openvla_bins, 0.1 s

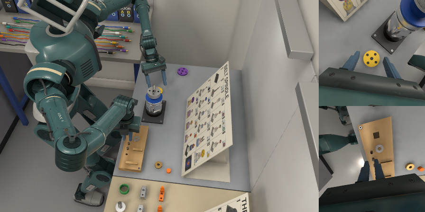R -132 130 1253, -2 65 76, 99 10 -6, 15. L -10 -103 1483, 19 92 36, -92 29 -26, 68. Base. Camera 1103, 1 -65 -76

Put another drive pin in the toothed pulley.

129 134 133 128 128 128 36 128 128 128 128 128 128 158 128 128 128
